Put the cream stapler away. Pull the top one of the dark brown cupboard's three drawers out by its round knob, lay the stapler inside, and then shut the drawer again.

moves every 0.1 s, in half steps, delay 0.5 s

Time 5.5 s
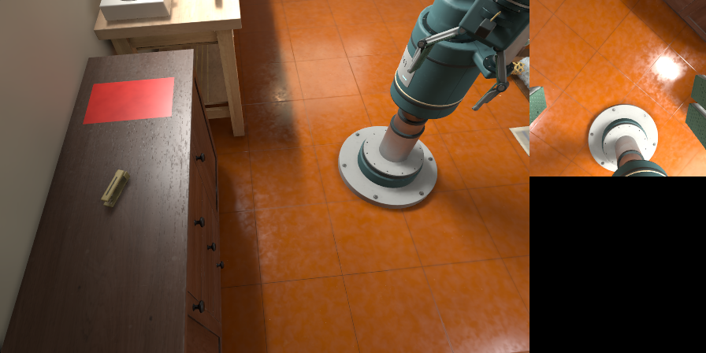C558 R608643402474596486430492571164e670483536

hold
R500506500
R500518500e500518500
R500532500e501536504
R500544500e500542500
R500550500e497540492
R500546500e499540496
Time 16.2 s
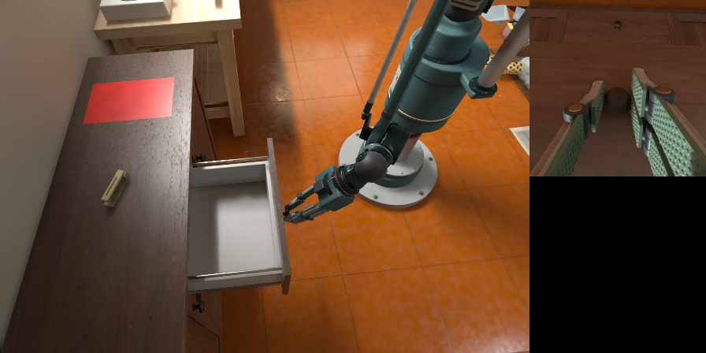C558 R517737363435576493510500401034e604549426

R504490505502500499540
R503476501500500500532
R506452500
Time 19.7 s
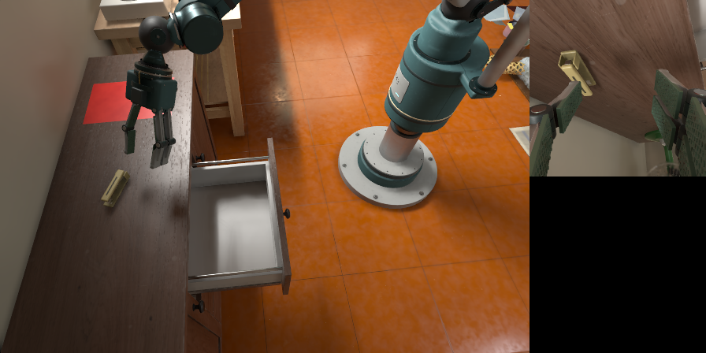C558 R405674381479579443593498463090e559554476

R500500500
hold
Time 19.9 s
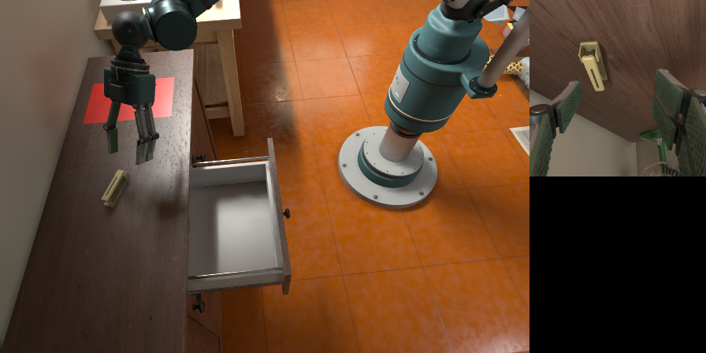C558 R396673382484579441596498472090e552562476

hold
R500500500
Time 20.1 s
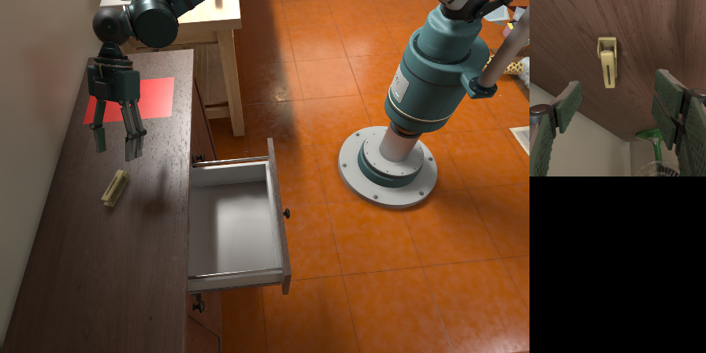C558 R392673383486579440597498475090e548567477

R495510491500498500500
R490528476
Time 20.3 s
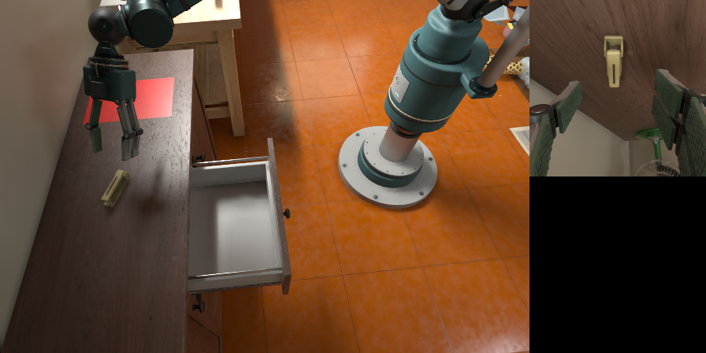C558 R392673383485579440597499474090e549566477

R486546460
R484556453501498502500
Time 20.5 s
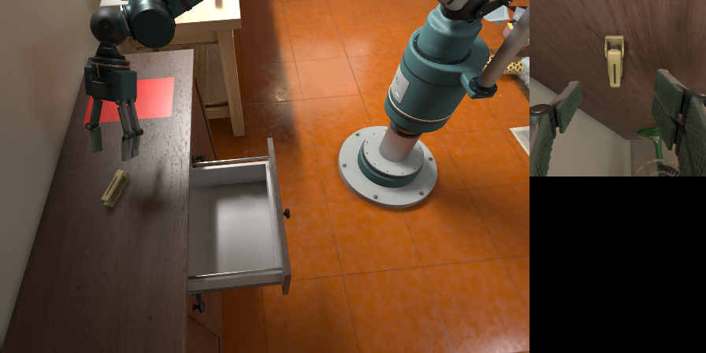C558 R392673383484578440597499474090e549566477

R484556455
R486548460
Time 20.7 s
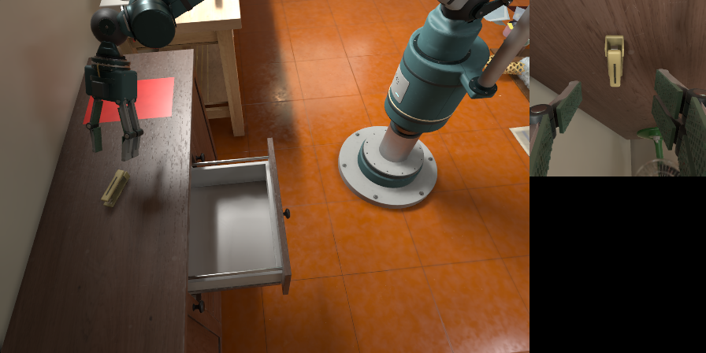C558 R392673383484578440597499474090e548567476

R489536468499500503500
R492528477
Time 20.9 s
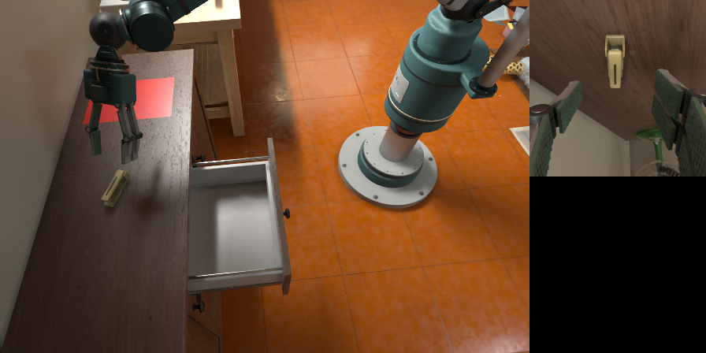C558 R390677379485578440597499475090e546571474

R496516489
R498506494500500500500
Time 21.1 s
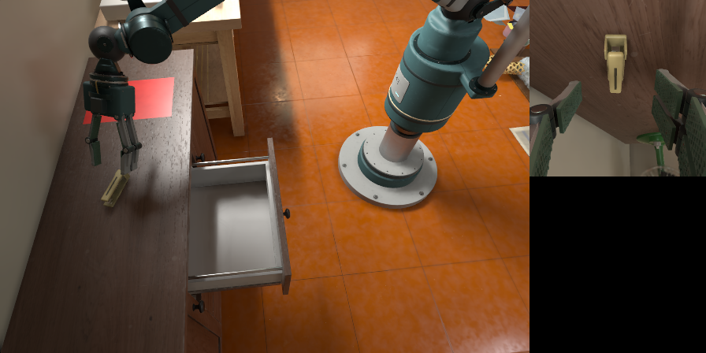C558 R388684374485578440597500476090e543578471

R499500498
hold
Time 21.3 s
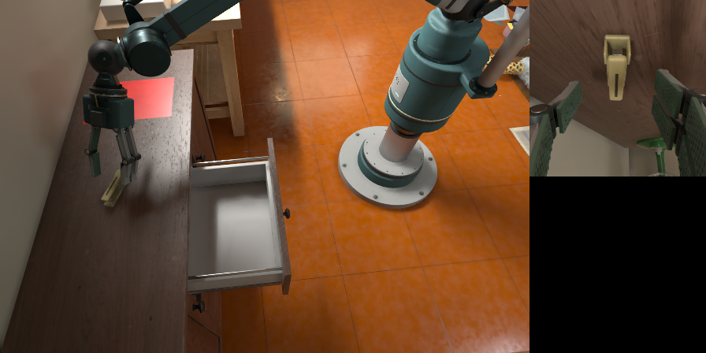C558 R387689369485578440597500476090e541582469

hold
R500500500500500500460
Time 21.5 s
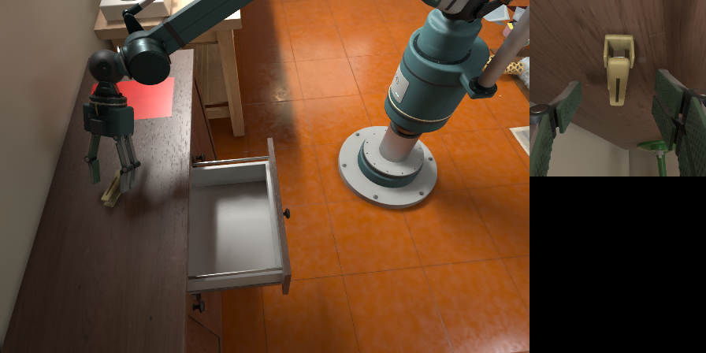C558 R386692367485578439597500476090e540584468

R500500500500500500460
R500500500500500500460
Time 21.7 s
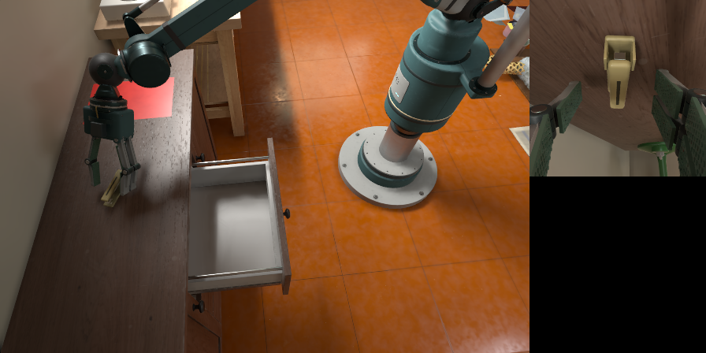C558 R386692367485578439597500476090e540584468

R500500500500500500460
R500500500500500500460
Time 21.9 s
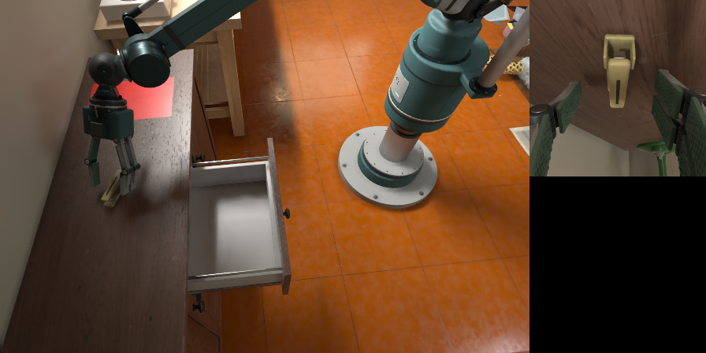C558 R386692367485578439597500476090e540584468

R500500500500500500460
R500500500500500500460
R500500500500500500462
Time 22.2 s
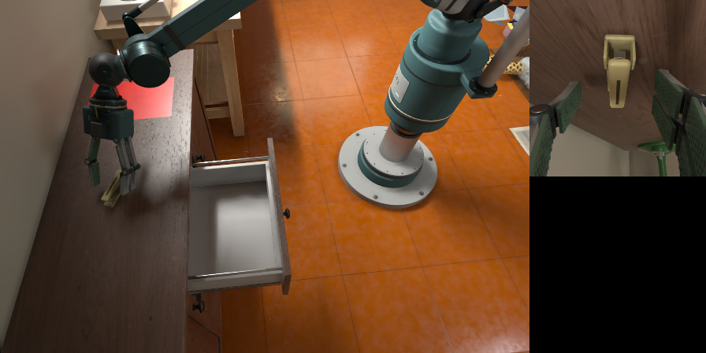C558 R386692367485578439597500476072e540584468

hold
hold
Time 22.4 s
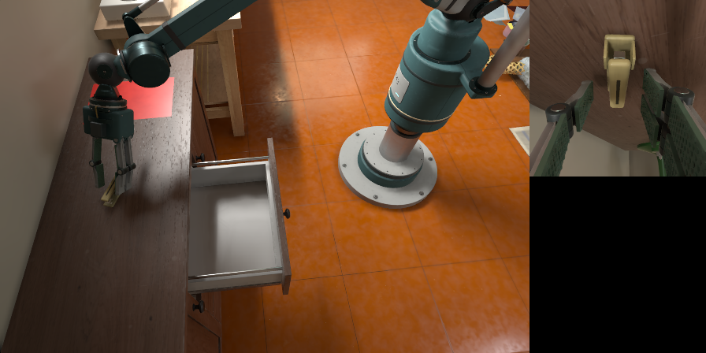C558 R386692367485578439597500476050e540584468

R504488501
R508468499
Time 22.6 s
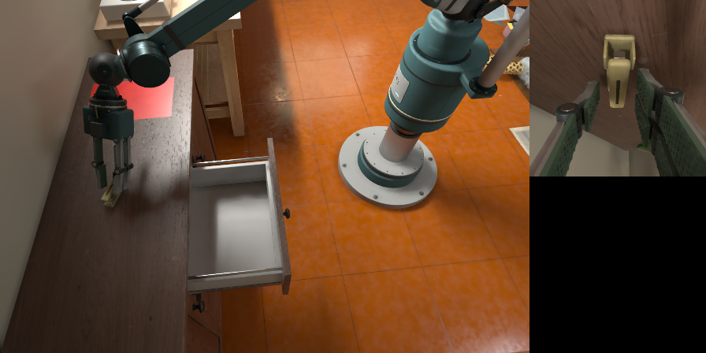C558 R386692367485578439597500476028e540584468

R527450497500504500500
R551444495500512500500
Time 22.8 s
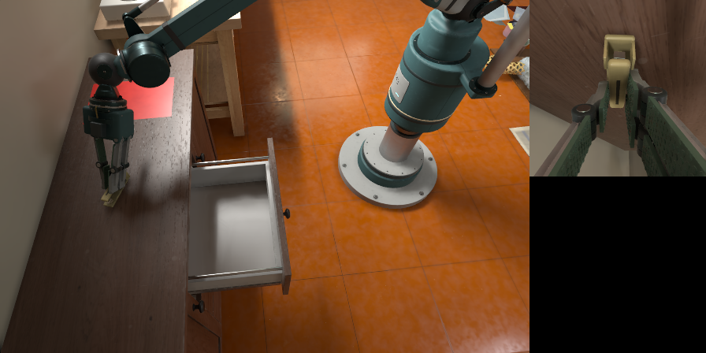C558 R386692367485578439597500476020e540584468

R574452494501520502500
R588476491502524499500
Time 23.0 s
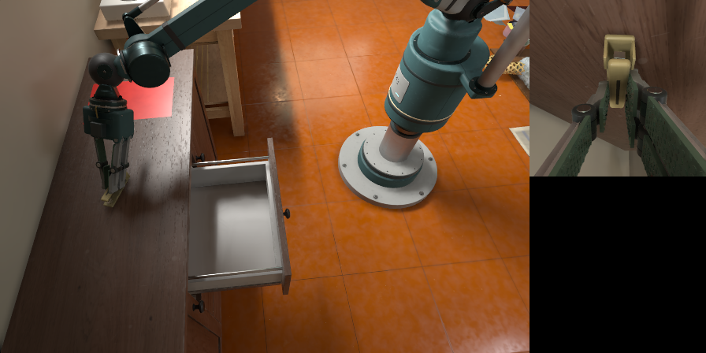C558 R386692367485578439597500476020e541583468

R596494490501528497500
R602498490503530497500
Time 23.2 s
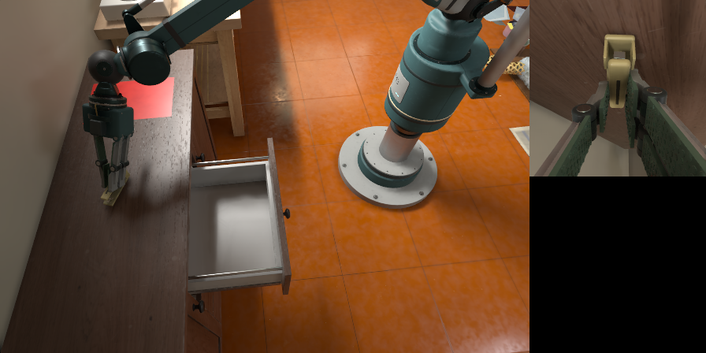C558 R388687367485578439597500476020e543579468

R604500490503530497500
R606500489503530497500
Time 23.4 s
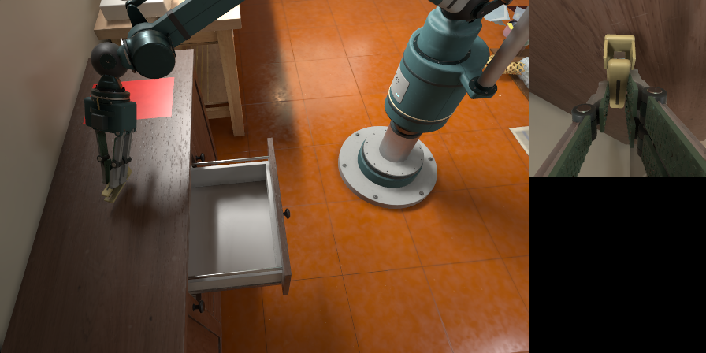C558 R395681366481578440595500470020e552566469

R606500489503530497500
R606500489505532496500
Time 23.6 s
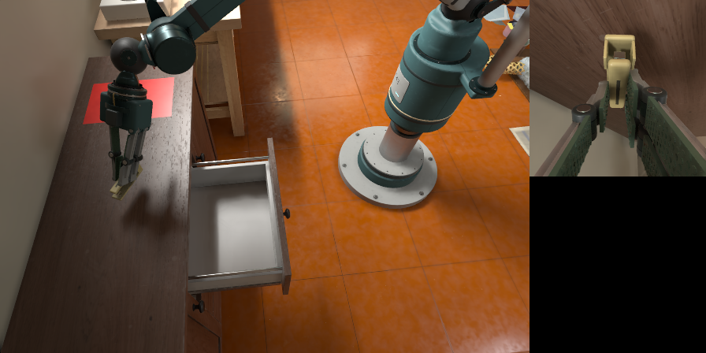C558 R405679365474577442592501460020e561555469

R604502488502532495500
R606500487503532497500
